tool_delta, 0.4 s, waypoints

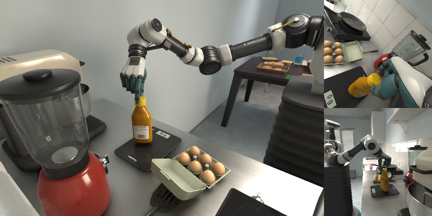R -85 279 605, -2 99 -15, -11 -15 -98, 23, tips 15 20 124, 16 72 125, 6 45 63, -10 42 56, -22 42 51. Camera 1388, -1 47 88, 100 2 0

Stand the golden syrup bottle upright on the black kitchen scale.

R521524512500503485485t501515497i501487497m500500500r500500500l500500500
